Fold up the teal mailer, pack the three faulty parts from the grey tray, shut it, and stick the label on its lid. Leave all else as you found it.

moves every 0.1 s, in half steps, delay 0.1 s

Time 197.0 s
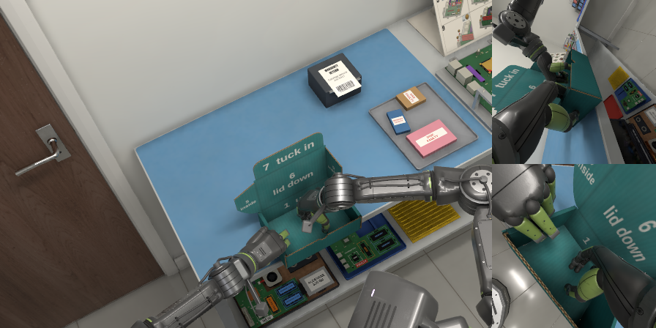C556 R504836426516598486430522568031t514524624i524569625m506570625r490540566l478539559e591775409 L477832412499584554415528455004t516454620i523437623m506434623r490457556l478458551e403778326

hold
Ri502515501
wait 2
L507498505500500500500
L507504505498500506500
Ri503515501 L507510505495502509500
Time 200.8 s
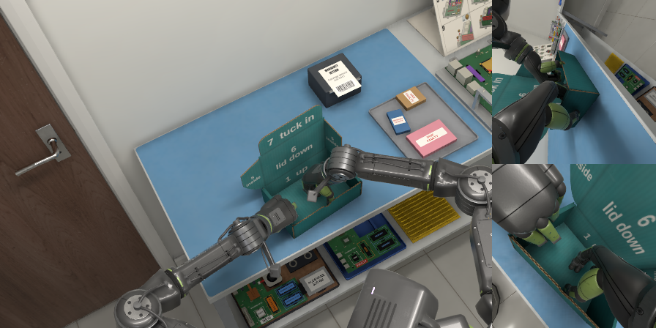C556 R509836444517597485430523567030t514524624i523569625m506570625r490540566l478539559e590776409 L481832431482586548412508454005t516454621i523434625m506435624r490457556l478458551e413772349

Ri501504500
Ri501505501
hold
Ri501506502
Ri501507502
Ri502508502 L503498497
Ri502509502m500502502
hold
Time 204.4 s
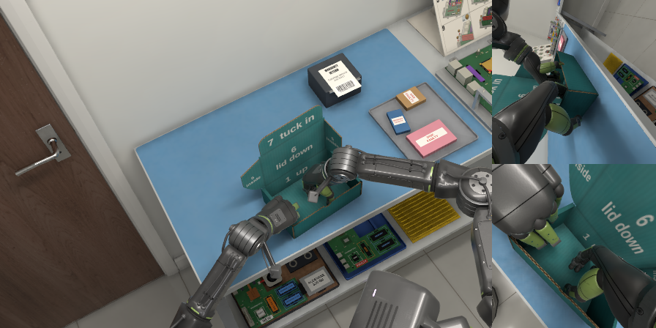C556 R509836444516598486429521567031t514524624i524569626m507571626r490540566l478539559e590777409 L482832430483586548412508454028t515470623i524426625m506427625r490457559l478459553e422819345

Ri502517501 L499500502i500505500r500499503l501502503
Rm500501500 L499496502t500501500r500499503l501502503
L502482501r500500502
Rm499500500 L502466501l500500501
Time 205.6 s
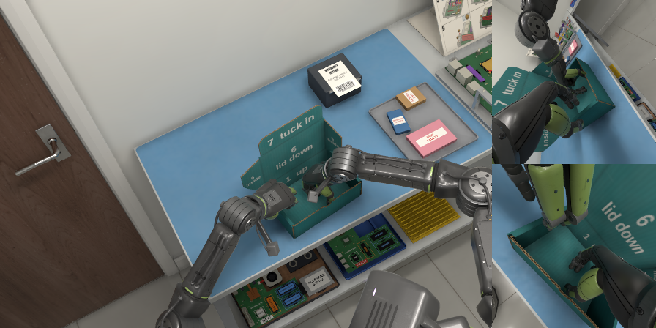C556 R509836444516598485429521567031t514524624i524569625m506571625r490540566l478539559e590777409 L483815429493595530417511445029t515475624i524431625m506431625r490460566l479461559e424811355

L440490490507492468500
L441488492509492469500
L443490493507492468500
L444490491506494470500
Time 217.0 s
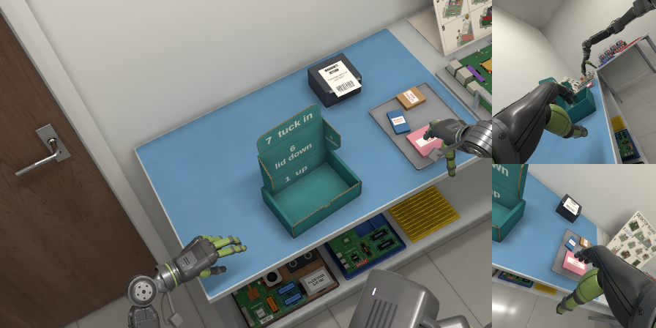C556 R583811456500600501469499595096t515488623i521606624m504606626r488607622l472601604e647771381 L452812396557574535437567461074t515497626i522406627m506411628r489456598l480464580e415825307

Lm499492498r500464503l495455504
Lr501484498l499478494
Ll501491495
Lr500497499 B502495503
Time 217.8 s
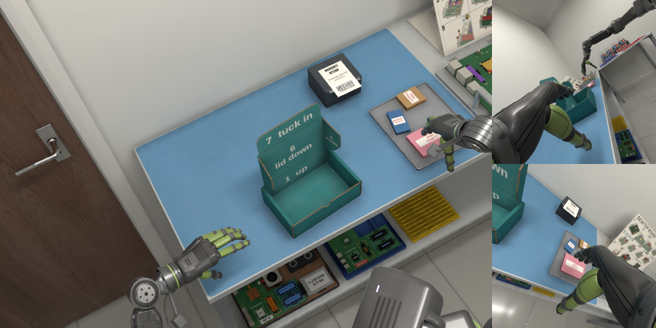C556 R582810461500600502466499594096t515488623i521606624m504606626r488607622l472601604e651771389 L454812397556574538438568460096t515512623i522394624m504394625r488393622l473399604e421825307

B526450535
B525453534
B521460529
B516470522
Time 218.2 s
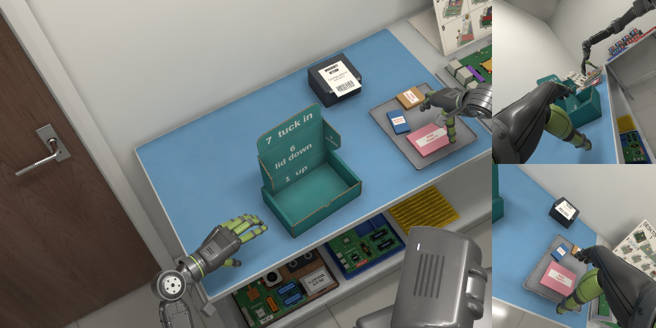C556 R586811482499600501457499590096t515488623i521606624m504606626r488607622l472601604e659771417 L465812405551574543442567453096t515512623i522394624m504394625r488393621l473399604e440825311

B509483512
hold
hold
hold
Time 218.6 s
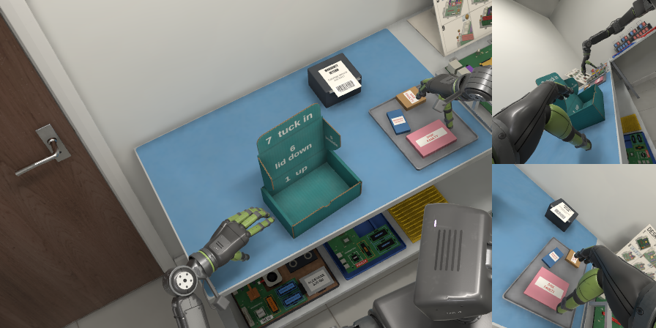C556 R586811491500600500453499588096t515488623i521606624m504606626r488607622l472601604e662771428 L468812408549574545444567450096t515512623i522394624m504394625r488393621l473399604e448826312

hold
hold
hold
hold
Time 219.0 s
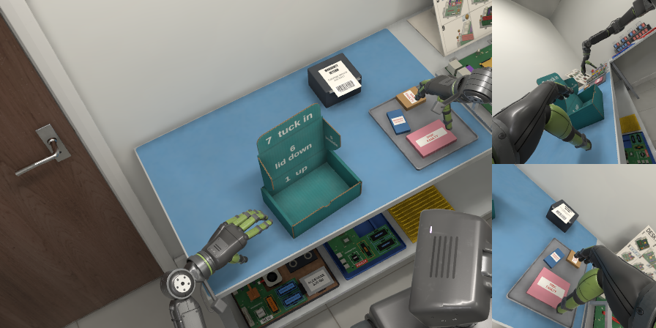C556 R585811490500600501453499588096t515488623i521606624m504606626r488607622l472601604e662771428 L467812407550574545445567451096t515512623i522394624m504394625r488393621l473399604e447825312

hold
hold
R501530492500502500500t500504501i500494501m500495499r500495500l500499501
R502562488
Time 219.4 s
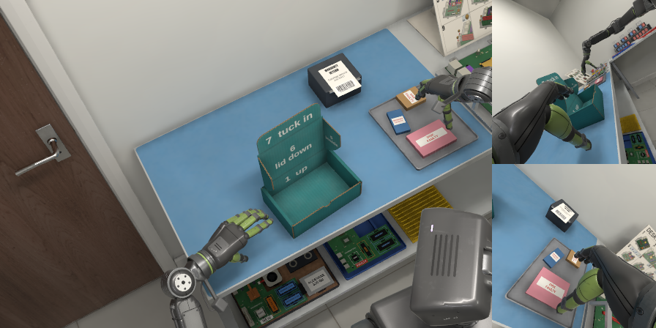C556 R585811490500600501453499588096t515488623i521606624m504606626r488607622l472601604e662771428 L468812407550574545445567451096t515512623i522394624m504394625r488393621l473399604e447825313

R505576487498504499500t500505501i500495501m500495500r500496500
R503568486t500506502i500497501m500500501r500497500
R501540490t500502500i500499500m500498500
hold
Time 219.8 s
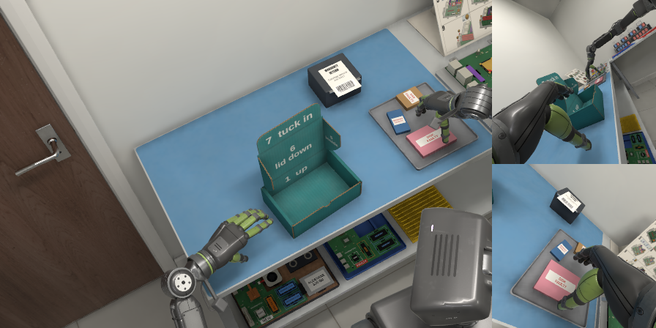C556 R586825487500600500455500589091t515494625i521599626m504601625r488601622l472600605e664776427 L468812407550574545445567451096t515512623i522394624m504394625r488393621l473399604e447825313

R501498498i500501500
Ri500501500
R501502498m500501500
R500518500
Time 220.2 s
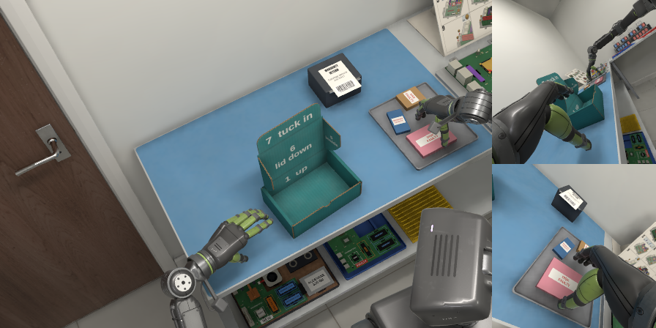C556 R586827487500600500455500589090t515494624i521599626m504599625r488600622l472600605e664777427 L468812407550574545445567451096t515512623i522394624m504394625r488393621l473399604e447825313

R502534501500502500500
R502542501
R500540500
R501524498
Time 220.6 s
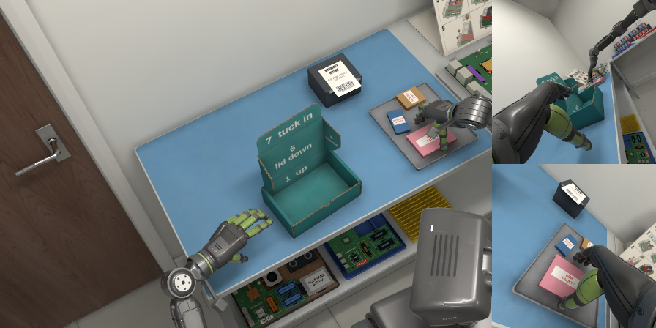C556 R586833487500600500456500590090t515494624i521599625m504600625r488600622l472600605e663779427 L468812407550574545445567451096t515512623i522394624m504394625r488393621l473399604e447825313

hold
hold
Rt500507500i500494500m500493500r500495500l500497501
Rt500513500i500488500m500487500r500489500l500492503
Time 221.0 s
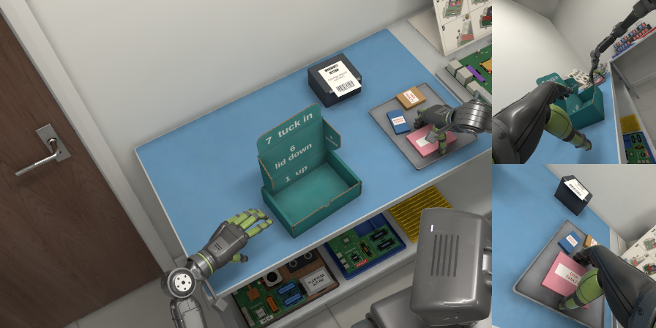C556 R586837487500600500456500590090t515494624i521599626m504600625r488600622l472600605e663780428 L468812407550574545445567451096t515512623i522394624m504394625r488393621l473399604e447825313

Ri500489500r500489500l500494503
Rt500501500i500502500m500502500r500496500
Rt500507501i500502500m500503500r500501500
Rt499512502i500499501m500501501r499500500
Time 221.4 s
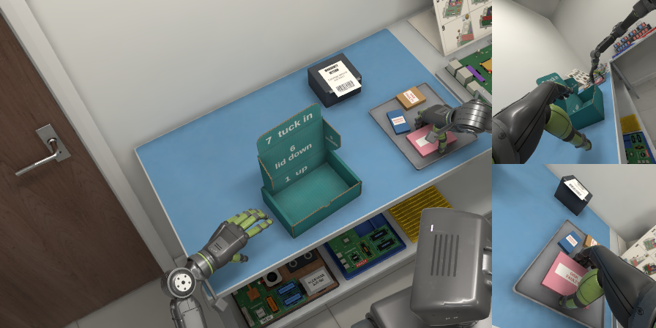C556 R586837487500600500456500590078t516499624i521593626m504593625r488591622l472593608e663780428 L468812407550574545445567451096t515512623i522394624m504394625r488393621l473399604e447825313

Rt499511501m500499500r500499500
Rt500511500i500493500m500495500l500497501
R500496500m500494500e498492499
R500476500
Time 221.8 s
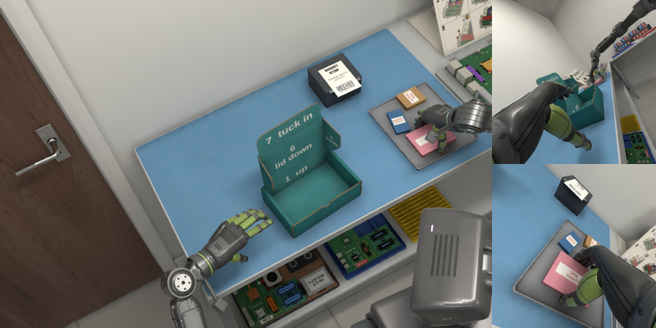C556 R586837487500600500456500590076t516502625i521593626m504594625r487593622l473591609e663780428 L468812407550574545445567451096t515512623i522394624m504394625r488393621l473399604e447825313

R499450497m500496500r500497500
R494428492
R484422484t500512501
R456440468500498500500
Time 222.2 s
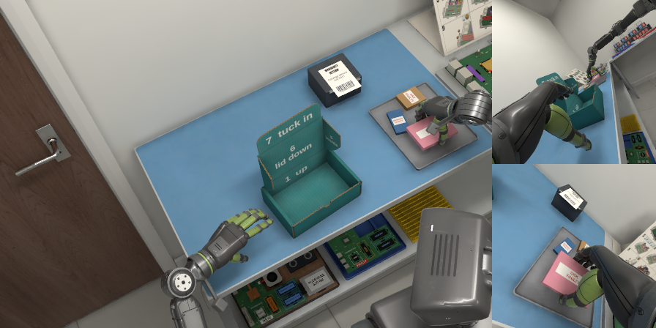C556 R585826486500600500456500590076t516502624i521592625m504593625r487592622l472590609e663777427 L468812407550574545445567451096t515512623i522394624m504394625r488393621l473399604e447826313

R430466452500496500500e466480524
R418478444500496500500e456478529
R416480443500496500500e449480531
R416480443500496500500e444482531
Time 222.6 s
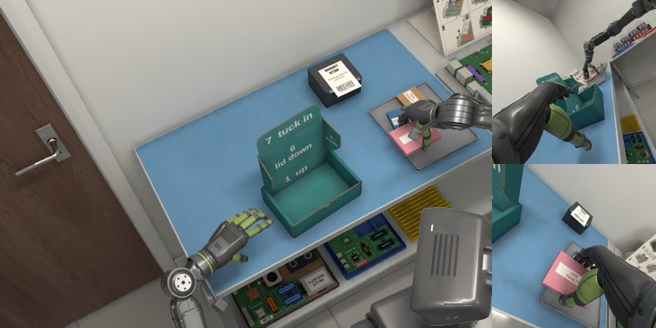C556 R569818476500600500454500589076t516502625i521592625m504593625r487592622l472590609e657772432 L468812407550574545445567451096t515512623i522394624m504394625r488393621l473399604e447825313

R419480442499496502500e436484531
R419480440499496502500e433480527
R424482439500496500500e430478524
R431488431500494500500e431482520
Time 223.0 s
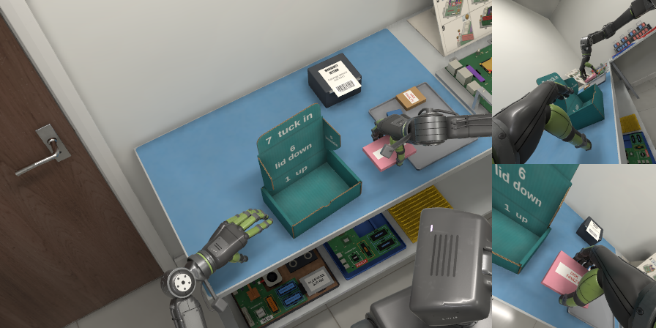C556 R553815465500600500451500587076t516502625i521592625m504593625r487592622l472590609e643768439 L467812407550574545445567451096t515512623i522394624m504394625r488393621l473399604e447826313

R436494422500494500500e435486517
R435498424499494502500e425488514
R431498431499494502500e416488511
R423498443e404488507
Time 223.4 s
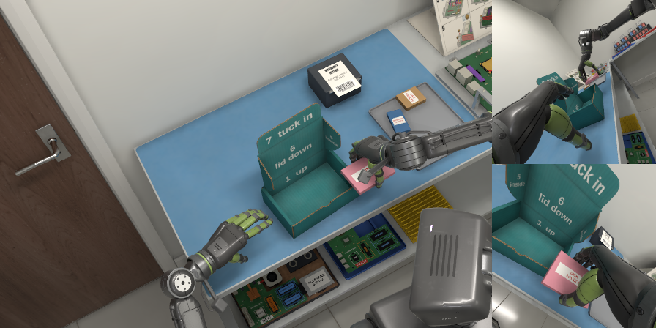C556 R538814450500600500448500585076t516502625i521592625m504593625r487592622l472590609e627765443 L467812407550574545445567451096t515512623i522394624m504394625r488393621l473399604e447825313

R414498455e396492501
R408500478e398498496
R407502499e408500491
R408508514
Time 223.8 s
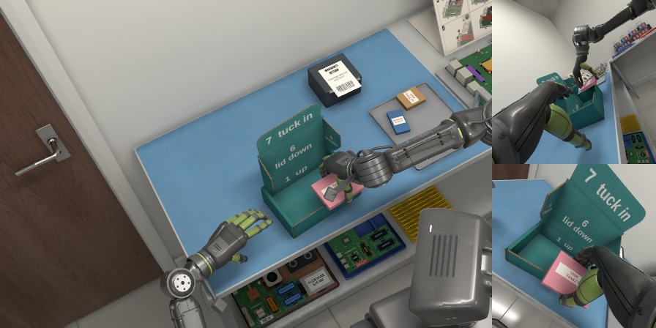C556 R519814441500600500447500585076t516502625i521592625m504593625r487592622l472590609e606763443 L467812407550574545445567451096t515512623i522394624m504394625r488393621l473399604e447825313

R414510521
R449508514
hold
R504496501
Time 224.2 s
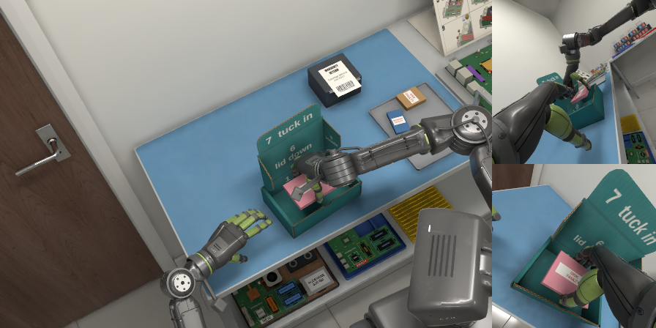C556 R501817444500600500447500585076t516502625i521593625m504593625r487592622l472590609e590765441 L467812407550574545445567451096t515512623i522394624m504394625r488393621l473399604e447825313

hold
R502500501
R497520509
R492538516
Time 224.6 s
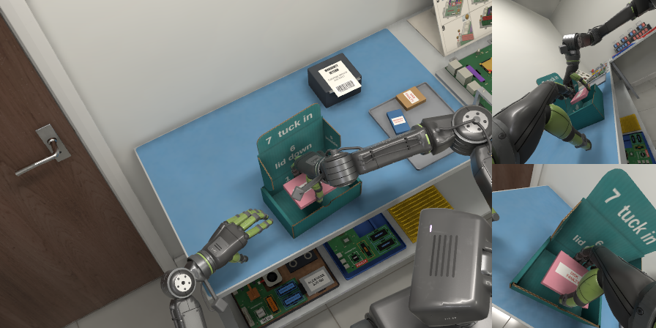C556 R501817444500600500447500585076t516502625i521592625m504593625r487592622l472590609e590765441 L467812407550574545445567451096t515512623i522394624m504394625r488393621l473399604e447825313

R495548513
R499550508
R501550503e489524500
R503550499e494518500
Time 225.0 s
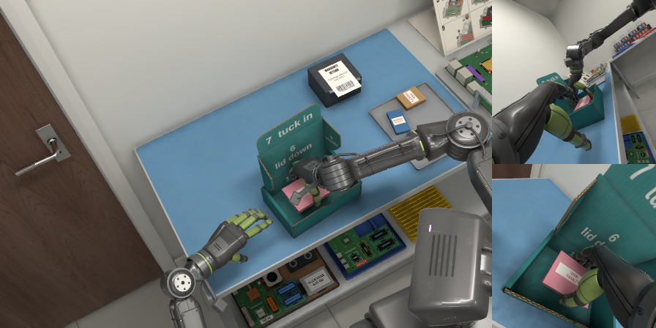C556 R499828447500600500447500585076t516502625i521593625m504593625r487592622l472590609e589771441 L467812407550574545445567451096t515512623i522394624m504394625r488393621l473399604e447825313

R503540499e492522499
R503530499e492522499
R500510500
hold
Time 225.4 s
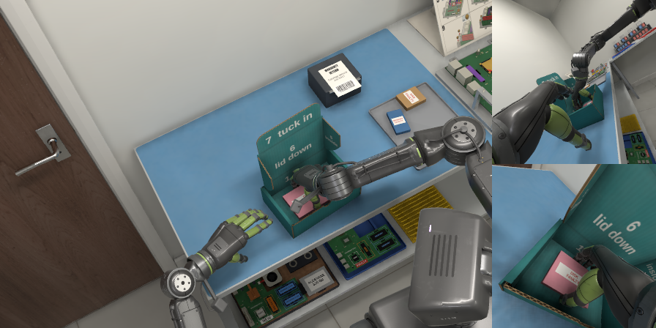C556 R499837447500600500447500585076t516502625i521592625m504593625r487592622l472590609e588776442 L467812407550574545445567451096t515512623i522394624m504394625r488393621l473399604e447825312

hold
hold
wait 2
R504496499
Rt499511500i499494501r501497500
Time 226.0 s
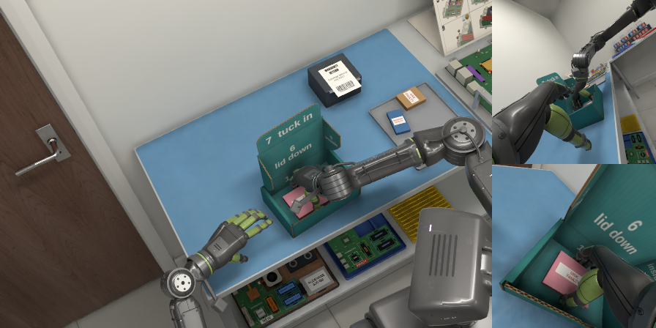C556 R499837447500600500447500585076t516502625i521592625m504593625r487592622l472590609e588776441 L467812407550574545445567451096t515512623i522394624m504394625r488393621l473399604e447825312

hold
hold
Rt500506500i500497500m500498500r500499500
Rt500500501i501500500m500501500r499500500
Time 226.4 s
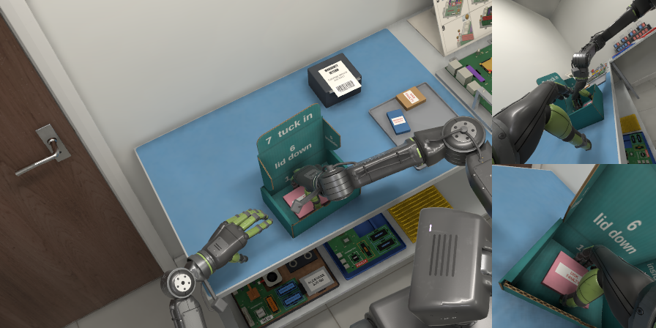C556 R499837447500600500447500585076t516502625i521592626m504593625r488592622l472590609e588776442 L467812407550574545445567451096t515512623i522394624m504394625r488393621l473399604e447825312

Rt500498500i500503500m500502500r500503500l500502499
Rt500497500i500505500m500505500r500505500l500504499
Rt500496500i500505500m500505500r500505500l500505498
Rt500497500l500503499
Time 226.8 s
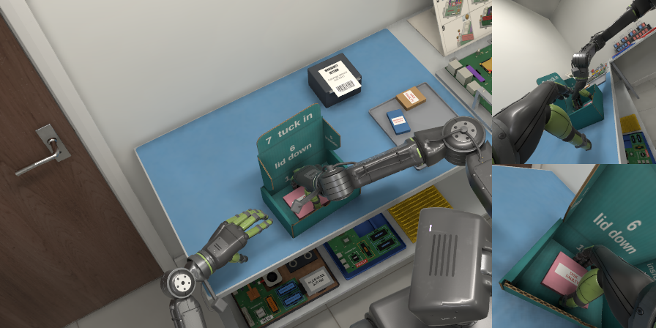C556 R499837447500600500447500585082t516499625i521597626m504596625r487596622l472593608e588776442 L467812407550574545445567451096t515512623i522394624m504394625r488393621l473399604e447825312

Rm500503500
hold
R503486499
R503462499
R506434496
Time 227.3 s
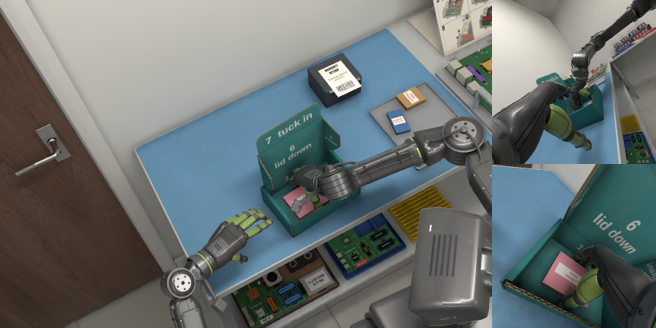C556 R499836447500600500447500585087t516496625i521599625m504599626r487598622l472595607e588775442 L467812407550574545445567451096t515512623i522394624m504394625r488393621l473399604e447825312

R510412491e506450496
R529414483t500499500r500502500l500505498
R562432480
R585458477r500501500
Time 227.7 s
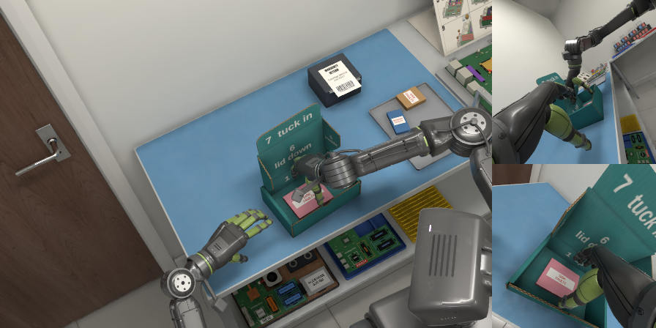C556 R502820445500600500447500585088t516496625i521599625m504599626r487598622l472596607e592766441 L467812407550574545445567451096t515512623i522394624m504394625r488393621l473399604e447825313

R595480472
R599492484t499500500e583490506
R598498516e597496502
R595500544
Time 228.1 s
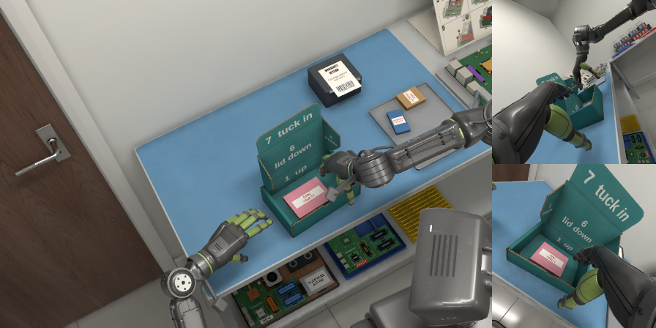C556 R521814441499600501447499585089t515495625i521599625m504599626r487599622l472599605e609763443 L468812407550574545445567451096t515512623i522394624m504394625r488393621l473399604e447826313

R589502561
R579502570
R570502580501500498500
R557504586501506498500e555512488
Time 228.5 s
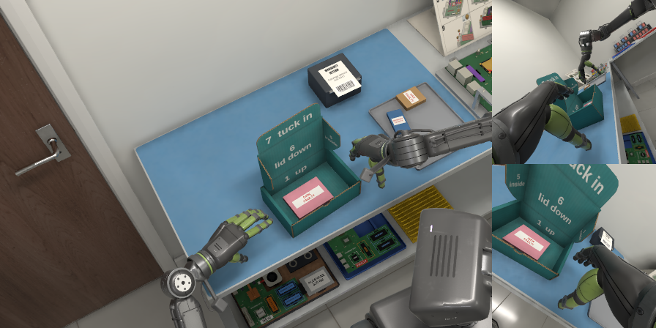C556 R540814453499600500447500584089t515495625i521599626m504599626r487599622l472599605e631766442 L468812407550574545445567451096t515512623i522394624m504394625r488393621l473399604e447826313

R548506587500514500500e533506490
R542504587500520500500
R542506587500522500500
R542506587502522501500
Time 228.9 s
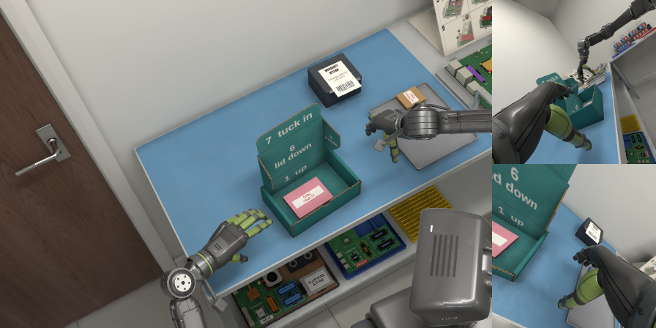C556 R551815472500600499454500589089t515495625i521599626m504599626r487599622l472599605e639768440 L467812407550574545445567451096t515512623i522394624m504394625r488393621l473399604e447826313

R542506587502522501500
R542506585500520500500
R540504586500520500500e488500504
R530520570502518501500
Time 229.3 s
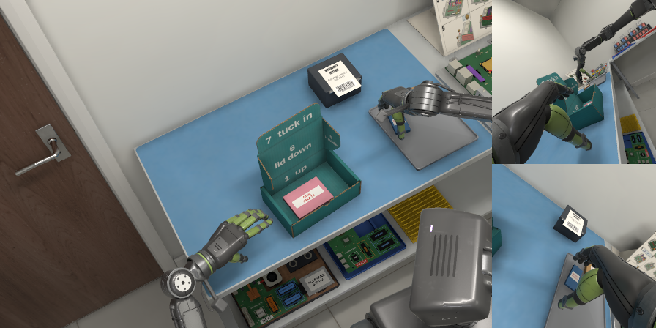C556 R560817492500600499469501595089t515495625i521599625m504599626r487599622l472599605e640771440 L467812407550574545445567451096t515512623i522394624m504394625r488393621l473399604e447826313

R520550541503510499500
R510556514503504499500
R506528502502502501500
R503504499
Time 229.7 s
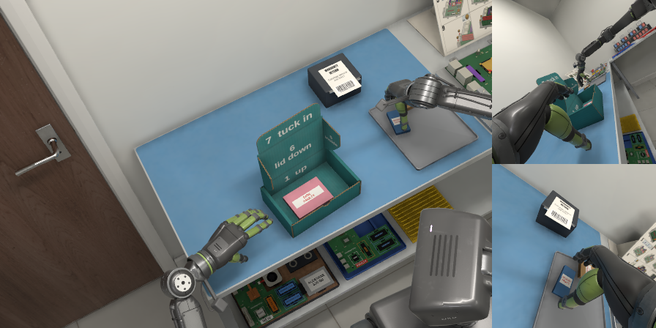C556 R565825502501600499477501597089t515495625i521599626m504599626r487599622l472599605e638774441 L467812407550574545445567451096t515512623i522394624m504394625r488393621l473399604e447826313

hold
hold
hold
hold
R501498498
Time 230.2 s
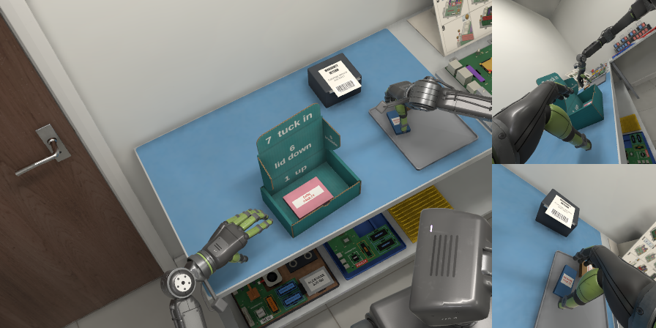C556 R564827502500600500478500598089t515495625i521599625m504599626r487599622l472599605e638775441 L467812407550574545445567451096t515512623i522394624m504394625r488393621l473399604e447826313

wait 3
R503518499t500502500i500499500r500499500l499500500
R502538501t500507501i500496501m500498500l499500500
R502546501t500502500i500499500m500499500l499500500
R503540499t500498500i500501500l500501500
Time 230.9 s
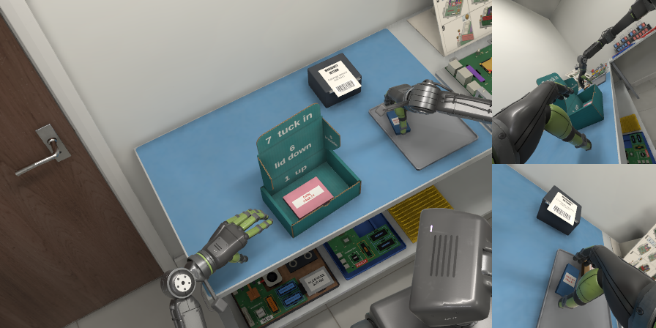C556 R564831502500600500478500598085t515498625i521597626m504599626r487599622l472598606e638777441 L467812407550574545445567451096t515512623i522394624m504394625r488393621l473399604e447826313

R503524499t500496499
hold
R501498498
hold
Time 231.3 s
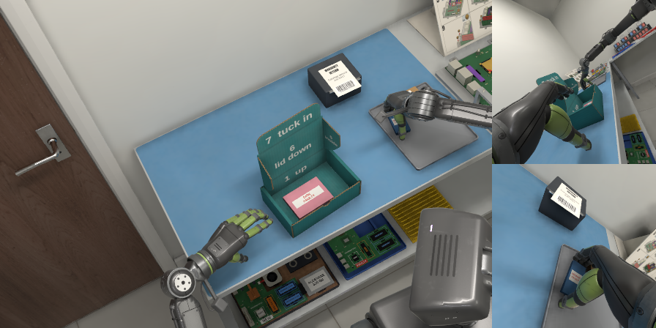C556 R565837502500600500478500598087t515496625i521598626m504598626r487599622l472598606e638779442 L467812407550574545445567451096t515512623i522394624m504394625r488393621l473399604e447826313

Rt500506500i500495500m500495500r500494500l500498501
Rt500513500i500489500m500488500r500488500l501493503
Rt500511500i500490500r500489500l501492503
Rt500499500i500501500m500495500r500499500l501492503
Rt500505501i500502500m500501500r501500500l500497501
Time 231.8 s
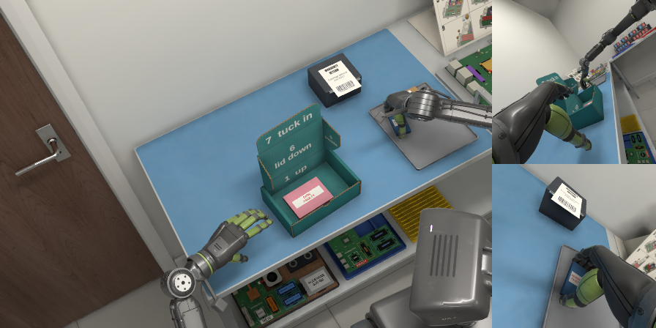C556 R564837502500600500478500598074t515501624i521590626m504590626r487590622l473592608e638779442 L467812407550574545445567451096t515512623i522394624m504394625r488393621l473399604e447826313

Rt500511501i500499500
Rt500516500i500495500m500500499r500499500
Rt500513500m500497499
R503494499t499511500i500494501m500496500r500497500
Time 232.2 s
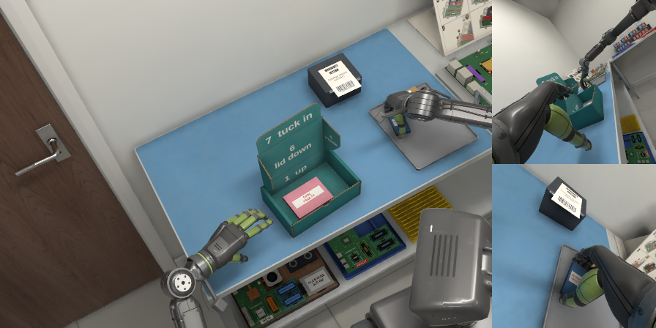C556 R564837502500600500478500598074t516503625i521592626m504593625r488592621l473588610e638779442 L467812407550574545445567451096t515512623i522394624m504394625r488393621l473399604e447826313

R503474499m500495500
R501450496e500476500
R498430489500498500500m500496500e503464497
R492422476e504460495
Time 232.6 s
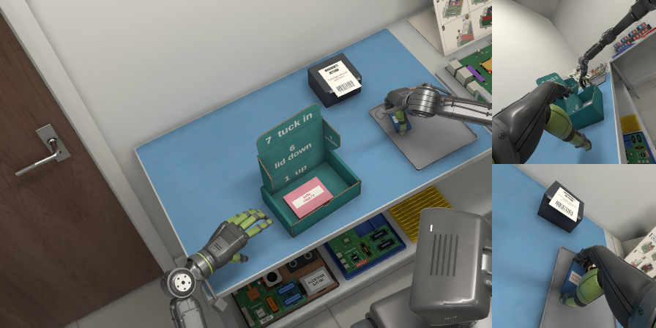C556 R565834502500600500478500598073t515504625i521592626m504592625r488592621l473587610e638777441 L467812407550574545445567451096t515512623i522394624m504394625r488393621l473399604e447825312

R481444445500494500500
R468462417500490500500
R464478405500488500500
R462478404500488500500
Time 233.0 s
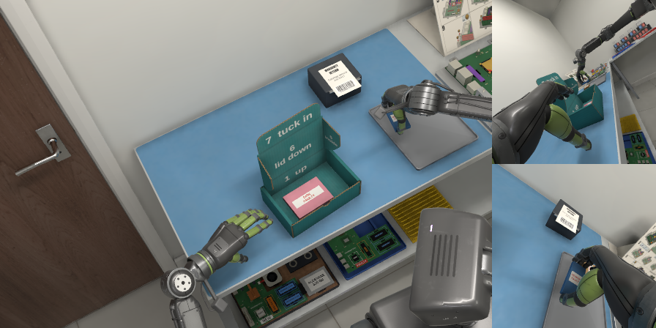C556 R560820491500600500474500596073t515504625i521592626m504592625r488592621l473588610e640771440 L467812407550574545445567451096t515512623i522394624m504394625r488393621l473399604e447826313

R462480404498488499500
R462480404498486499500e484480503
R457484404499484502500e475480504
R452488407499482502500
